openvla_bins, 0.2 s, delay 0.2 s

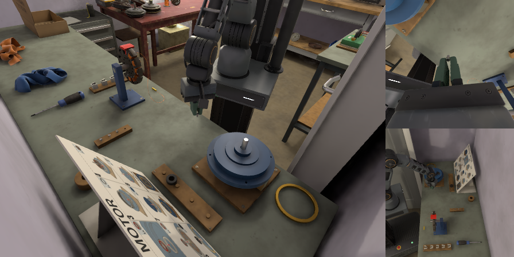R 11 -64 683, -6 73 68, -96 16 -25, 8. Base. Camera 547, 5 -73 -68

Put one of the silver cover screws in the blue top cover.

161 131 126 128 128 128 0 128 128 128
